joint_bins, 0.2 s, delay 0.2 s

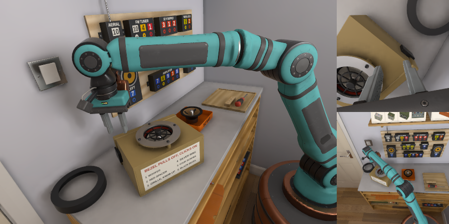R joints -36 26 60 -4 95 105, 751 480 1014, 3 -8 -100, 93 36 0, 37. Camera 377 824 1301, 43 -78 -46, -90 -43 -10

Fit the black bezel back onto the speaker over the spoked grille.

126 134 132 130 117 127 85
